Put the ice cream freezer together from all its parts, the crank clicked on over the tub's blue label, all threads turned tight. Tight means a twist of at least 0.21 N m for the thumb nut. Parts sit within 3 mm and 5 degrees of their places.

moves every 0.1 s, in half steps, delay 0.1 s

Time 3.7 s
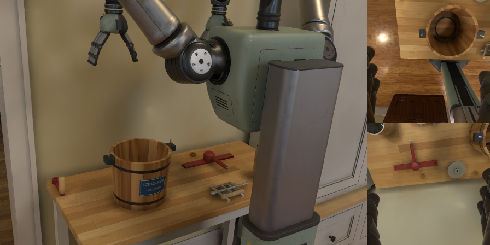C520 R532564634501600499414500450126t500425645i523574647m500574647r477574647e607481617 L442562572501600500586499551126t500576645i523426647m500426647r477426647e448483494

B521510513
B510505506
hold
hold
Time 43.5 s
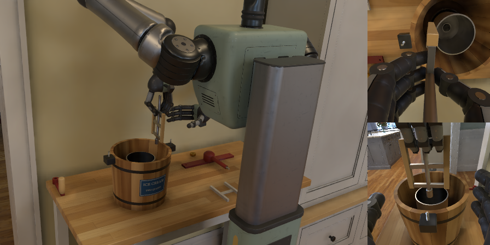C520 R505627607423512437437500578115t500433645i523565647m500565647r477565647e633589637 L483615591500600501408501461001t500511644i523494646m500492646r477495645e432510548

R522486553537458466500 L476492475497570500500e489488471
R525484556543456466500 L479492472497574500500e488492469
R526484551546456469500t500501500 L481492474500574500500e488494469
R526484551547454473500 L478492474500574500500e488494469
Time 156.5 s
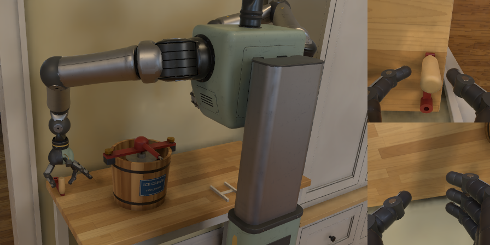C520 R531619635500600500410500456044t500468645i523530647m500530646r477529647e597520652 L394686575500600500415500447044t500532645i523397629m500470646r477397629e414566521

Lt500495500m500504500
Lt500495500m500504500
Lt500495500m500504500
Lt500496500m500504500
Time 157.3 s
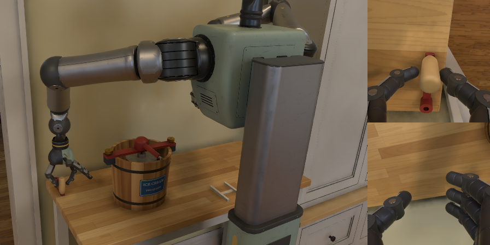C520 R531619635500600500410500456044t500468645i523530647m500530646r477529647e597520652 L394686575500600500415500447024t500522645i523397629m500480646r477397629e414566521

Lt500496500m500504500
Lt500498499m500503499
Lt500495498i500504503m500509497r500504503
Lt500491497i500506505m500515494r500506505
Lt500489496i500506505m500517493r500506505
L504498498t500488496i500506505m500517493r500506505
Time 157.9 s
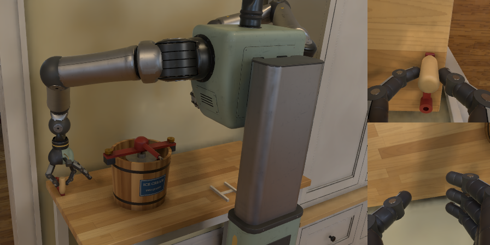C520 R530619635500600500410500456044t500468645i523530647m500530646r477529647e597520652 L394686575500600500415500447019t500520645i523401631m500483646r477400632e414566521

L511496488i500506505r500506505
L519496474t500488496i500507505m500517493r500507505
L527496462i500507504m500518493r500507504
L534498455i500507504r500506504e493490463
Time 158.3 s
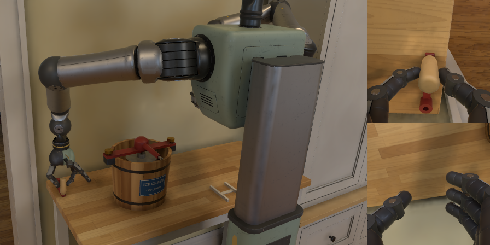C520 R530619635500600500410500456044t500468645i523530647m500530646r477529647e597520652 L395686573500600500415500447018t500519645i523408637m500483646r477407637e413566518

L535498451i500507504r500507504e494488459
L534496452i500507504r500507504e496492461
L535496453i500507504r500504502
L535498453i500505503r500503502
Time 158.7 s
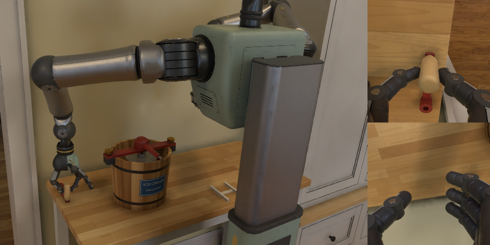C520 R531619635499600500410500456044t500468645i523530647m500530646r477529647e597520652 L402686563500600500415500447018t500519645i523416642m500483646r477416643e412563508

L534498452i500504502r500503501
L535498453
L530498459
L523496469r500502501
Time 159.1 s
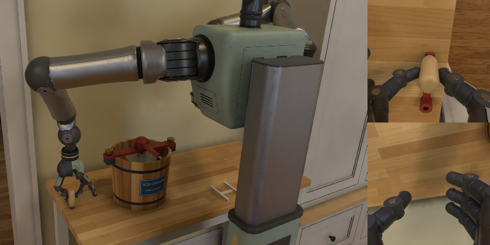C520 R530619635500600500410500456044t500468645i523530647m500530646r477529647e597520652 L410686553500600500415500447018t500519645i523422645m500483646r477420644e412562499

L513496483
hold
hold
hold
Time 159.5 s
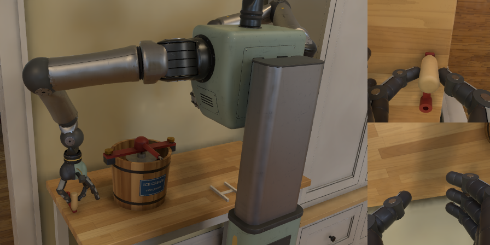C520 R530619635500600500410500456044t500468645i523530647m500530646r477529647e597520652 L412686548500600500415500447018t500519645i523422645m500483646r477422645e412562495

Lt500494498m500509497
L503496500t500499500m500501500
Lt500501500m500499500
L503496500
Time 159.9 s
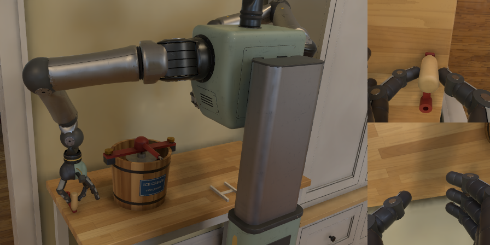C520 R530619635500600500410500456044t500468645i523530647m500530646r477529647e597520652 L412686549500600500415500447019t500520645i523422645m500482646r477422645e412562495

Lt500501500
L503492500t500501500m500500499
L501476499t500505500i500498499m500495500r500498499
L500456500500498500500t500510500i500487493m500490500r500487493
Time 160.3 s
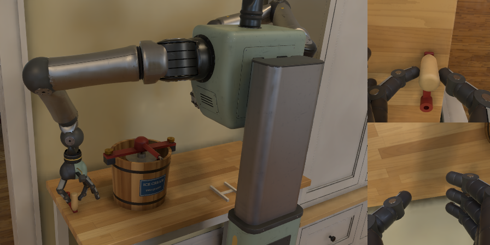C520 R530619635500600500410500456044t500468645i523530647m500530646r477529647e597520652 L413685549500600500415500447022t500521645i523422645m500481646r477422645e412562495

L496444510500490500500t500510500i500482489m500490501r500484491
L492442523500476500500i500482488m500493500r500485491
L488460530499454501500i500488491r500488491e495488523
L487482537499438501500t500501500i500492494r500491493e494496538
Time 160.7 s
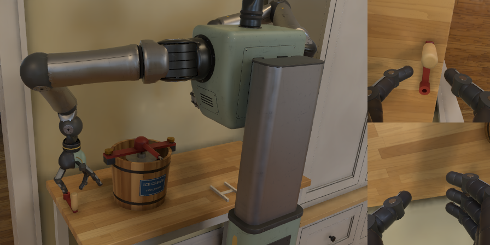C520 R531619635500600500410500456044t500468645i523530647m500530646r477529647e597520652 L411674551500600500420500440041t500530645i523406636m500472647r477407637e412558492

L487494537500430500500i500495496r500494494
L486496539501426501500
L487498534499428501500r500499499
L486498536500426500500i500498498
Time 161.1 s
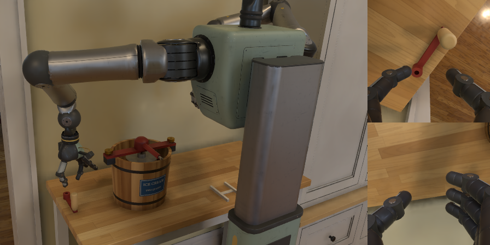C520 R530619635500600500410500456044t500468645i523530647m500530646r477529647e597520652 L408672559500600500459500409044t500532645i523399630m500470646r477400632e411558498

L487500537501428501500r500497498
L487502534500428503500r500496496e501510540
L488508533500428503500r500498498e503512538
L490516532501432501500e504518537
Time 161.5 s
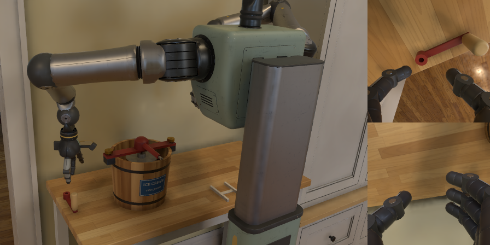C520 R530619635500600500410500456044t500468645i523530647m500530646r477529647e597520652 L404673567500600500514500401044t500532645i523399631m500470646r477399631e411561506

L495524517500450500500
L499524507500468500500
L501514501501484501500
hold
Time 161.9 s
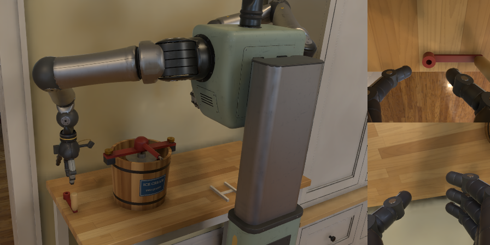C520 R530619635500600500410500456044t500468645i523530647m500530646r477529647e597520652 L402678572500600500551499414044t500532645i523399631m500470646r477398629e412565511

hold
hold
L496512496500500500500
L491528492500498500500
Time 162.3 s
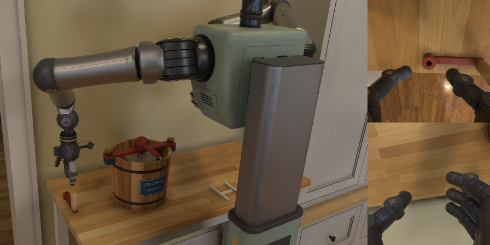C520 R531619635499600500410500456044t500468645i523530647m500530646r477529647e597520652 L402678572500600500553500415044t500532645i523399631m500470646r477398629e412565511

L488542489
L488546489500498500500
L494544492
L500538497
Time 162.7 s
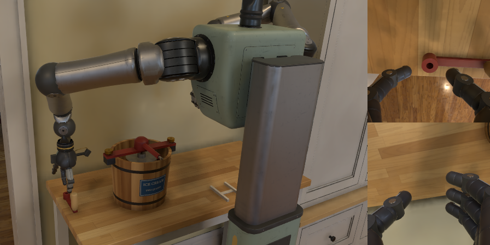C520 R530619635500600500410500456044t500468645i523530647m500530646r477529647e597520652 L399687570500600500554500416044t500532645i523399631m500470646r477398629e413570513

L503528500
L503516500
hold
L501502499
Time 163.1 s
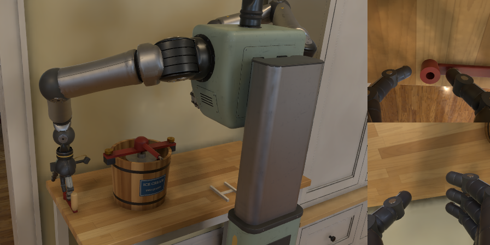C520 R531619635499600500410500456044t500468645i523530647m500530646r477529647e597520652 L399693570500600500555500416043t500531645i523399631m500470646r477398629e415573515

hold
Lt500501500
Lt500499500i500498498m500501500
Lt500495500m500505500
hold
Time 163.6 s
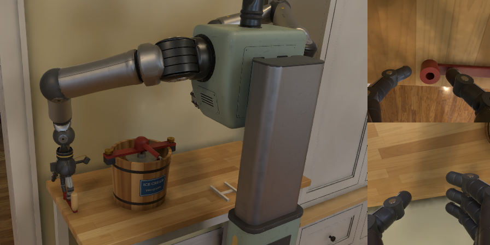C520 R531619635499600500410500456044t500468645i523530647m500530646r477529647e597520652 L399694570500600500555499416043t500531645i523399631m500471646r477398629e415574516

Lm500505500
R501498499 Lt500495500m500505500
Lt500495500m500505500
Lt500495500m500505500
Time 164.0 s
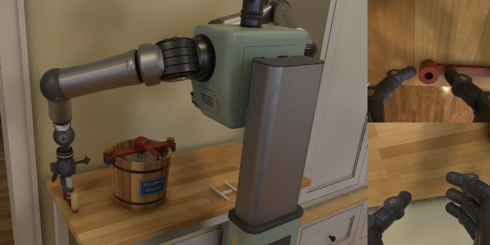C520 R531619635499600500410500456044t500468645i523530647m500530646r477529647e597520652 L399693569501600499555499416035t500530645i523400631m500477646r477398629e415574515

Lt500494500m500505500
Lm500505500
Lm500499500
Lt500493500m500499500
Lt500493499
Lt500493499
Lt500492499
Lt500493499
Lt500493499
Lt500493499
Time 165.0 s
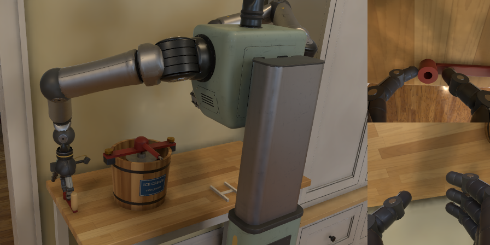C520 R531618635499600500410500456044t500468645i523530647m500530646r477529647e597520652 L399693569501600499555499416030t500526646i523400631m500479647r477398629e415573516

hold
Lt500494500
Lt500494500
hold
Lt500494500
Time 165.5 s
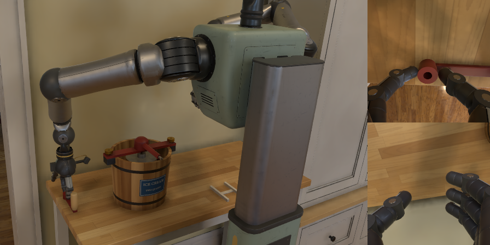C520 R531618635499600500410500456044t500468645i523530647m500530646r477529647e597520652 L399693569500600499555499416025t500521646i523400631m500478647r477398629e415573516

Lt500493499
L501504501
Lt500493499
Lt500495498i500498498m500508497
Lt500487494i500501500m500523491r500504504
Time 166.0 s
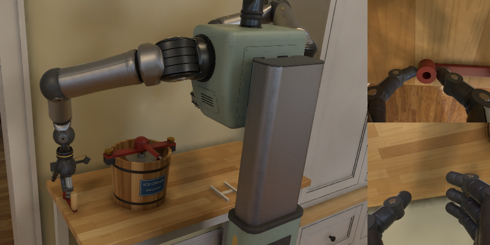C520 R531619635499600500410500456044t500468645i523530647m500530646r477529647e597520652 L399693570500600499555499416023t500518645i523400631m500477647r477398629e415573516

Lt500478490i500503503m500535483r500506505
L501502499t500475488i500505504m500538480r500506505
L501490499i500505504r500506505
L501476499i500506504r500506505
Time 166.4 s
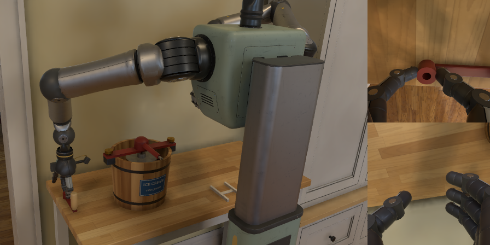C520 R531619635499600500410500456044t500468645i523530647m500530646r477529647e597520652 L399693570500600500554499416019t500517644i523405635m500480646r477403634e415573516

L501458499t500479490i500505504m500533484r500507505
L503440497t500485494i500505503m500525490r500506504e490466488
L503422500i500505503
L503410500t500482492m500528487r500504502
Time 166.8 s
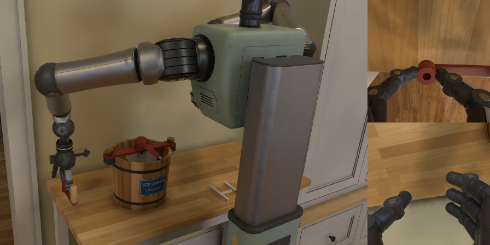C520 R530618635500600500410500456044t500468645i523530647m500530646r477529647e597520652 L399684570500600500554500416019t500517645i523411640m500480646r477411640e413569512

L501406499t500479490i500504502m500531485r500504503
L501410499t500477489i500504502m500534483r500505503
L500424500t500476488i500504502m500536481r500503502
L501442499i500504502r500499499
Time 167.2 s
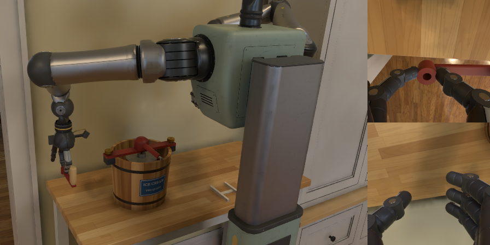C520 R531618635500600500410500456044t500468645i523530647m500530646r477529647e597520652 L399664570500600501555501416019t500517645i523416643m500481646r477415643e411560505

L503468500r500499499
hold
Li500502501r500502501
Li500502501r500503502
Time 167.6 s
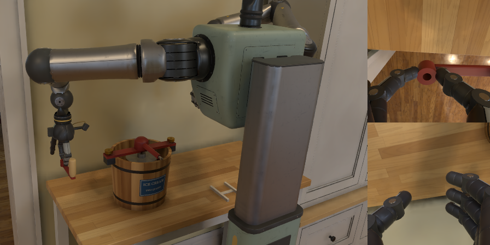C520 R530618635500600500410500456044t500468645i523530647m500530646r477529647e597520652 L399659570500600500555500416019t500517645i523419644m500481646r477415642e411557504

hold
hold
Li500501500r500500499 B497500500
B488500500
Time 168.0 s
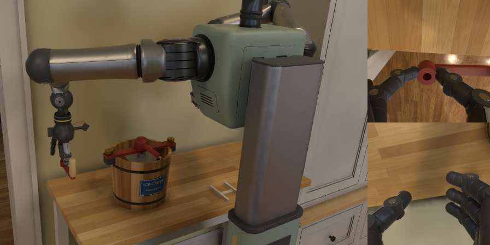C520 R530619635500600500410500456044t500468645i523530647m500530646r477529647e597520652 L399659570500600500555500416019t500517645i523421645m500481646r477418644e411557504

B475500500
L507492493i500501500r500504502 B462500500
B451500500
B444499500
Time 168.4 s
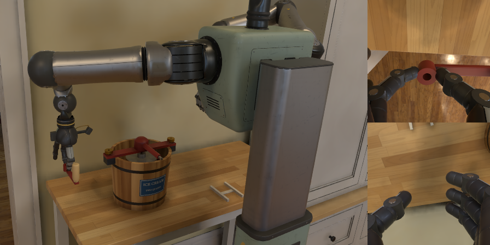C520 R537619625500600500410500455044t500468645i523530647m500530646r477529647e603520643 L405659559500600500555500416019t500517645i523422645m500481646r477419644e416557495

R504498498500500500500 B439499500
B437500500
B441500500
B444499500
